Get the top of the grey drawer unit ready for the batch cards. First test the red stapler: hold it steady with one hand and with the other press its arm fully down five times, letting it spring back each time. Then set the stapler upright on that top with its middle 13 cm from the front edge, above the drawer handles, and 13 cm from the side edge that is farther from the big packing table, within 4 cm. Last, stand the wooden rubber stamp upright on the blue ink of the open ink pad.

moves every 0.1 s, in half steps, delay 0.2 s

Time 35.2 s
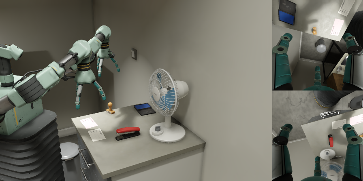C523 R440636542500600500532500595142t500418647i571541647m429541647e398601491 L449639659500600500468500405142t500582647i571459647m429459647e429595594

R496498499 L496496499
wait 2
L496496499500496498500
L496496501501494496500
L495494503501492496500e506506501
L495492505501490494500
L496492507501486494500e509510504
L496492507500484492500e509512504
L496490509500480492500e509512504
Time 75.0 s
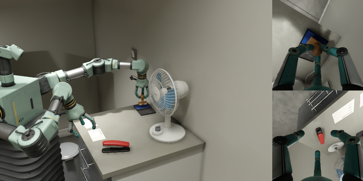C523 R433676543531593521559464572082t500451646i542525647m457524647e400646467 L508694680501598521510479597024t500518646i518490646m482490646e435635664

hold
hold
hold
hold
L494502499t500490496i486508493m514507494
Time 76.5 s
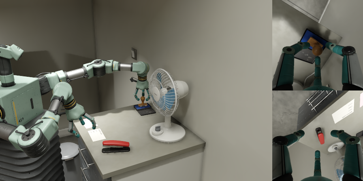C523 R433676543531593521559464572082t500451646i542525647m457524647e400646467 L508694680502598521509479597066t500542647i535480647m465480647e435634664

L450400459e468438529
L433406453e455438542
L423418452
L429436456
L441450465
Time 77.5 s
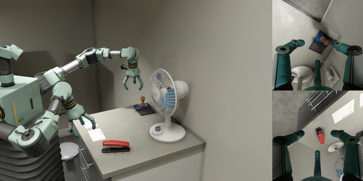C523 R433676543531593521559464572082t500451646i542525647m457524647e400646467 L493669668502598521510479597081t500548646i542476647m458476647e423619675

hold
hold
hold
hold
hold
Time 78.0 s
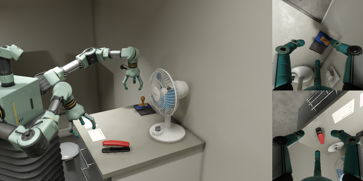C523 R433676543531593521559464572082t500451646i542525647m457524647e400646467 L492669668502598521510479597081t500548646i542476647m458476647e423619675

hold
hold
hold
hold
hold
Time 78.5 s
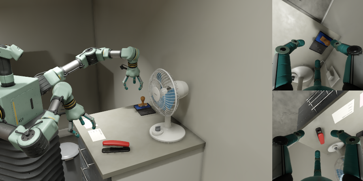C523 R433676543531593521559464572082t500451646i542525647m457524647e400646467 L492669668502598521510479597081t500548646i542476647m458476647e423619675

done
